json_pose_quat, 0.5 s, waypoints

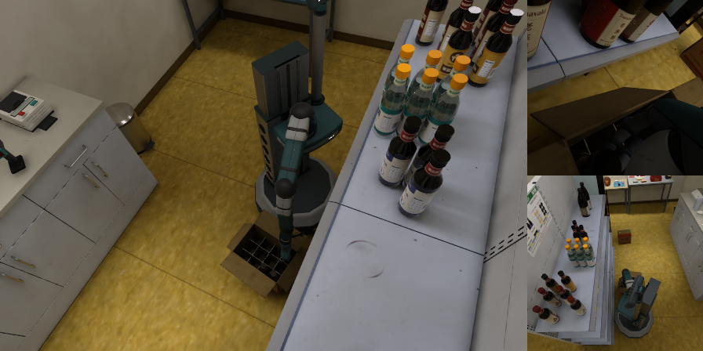R 353 -313 251, -17 12 -98, 70 -69 -20, 23, tips 14 25 124, 24 66 126, 4 60 123. Base. Camera 900 -599 2104, -49 21 -85, 53 84 -10
{"arm": {"position": [0.353, -0.313, 0.251], "rotation": [0.088, -0.917, -0.386, 0.057], "gripper": 0.023, "thumb": [0.014, 0.025, 0.124], "index": [0.024, 0.066, 0.126], "middle": [0.004, 0.060, 0.123]}, "base": [0.000, 0.000, 0.000]}

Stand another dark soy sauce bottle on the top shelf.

{"arm": {"position": [0.353, -0.313, 0.308], "rotation": [0.091, -0.916, -0.386, 0.058], "gripper": 0.007, "thumb": [0.021, 0.058, 0.112], "index": [0.020, 0.040, 0.116], "middle": [0.004, 0.054, 0.121]}}
